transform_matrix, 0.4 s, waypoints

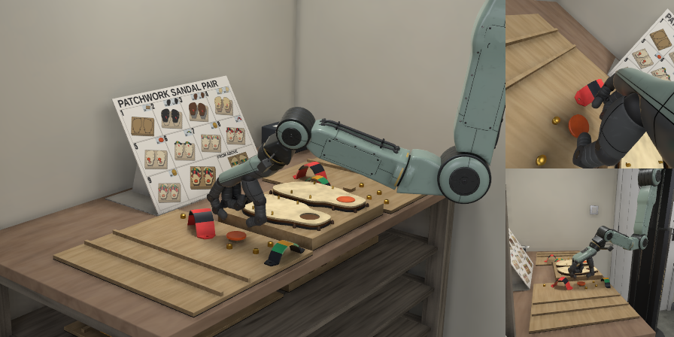R 575 -119 53, 2 -2 -100, 85 -52 3, 32, tips 22 21 132, 21 92 134, 8 53 89, -13 49 79. Base. Camera 491 1506 673, 3 -96 -29, -100 -3 1
matrix: 0.521 0.853 0.025 0.575 0.854 -0.520 -0.024 -0.119 -0.008 0.034 -0.999 0.053; gripper: 0.032; thumb: 0.022 0.021 0.132; index: 0.021 0.092 0.134; middle: 0.008 0.053 0.089; ring: -0.013 0.049 0.079
base: 0.000 0.000 0.000

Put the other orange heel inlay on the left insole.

matrix: 0.520 0.854 0.033 0.576 0.854 -0.520 -0.019 -0.119 0.001 0.038 -0.999 0.018; index: 0.021 0.091 0.134; middle: 0.008 0.053 0.090; ring: -0.013 0.049 0.080
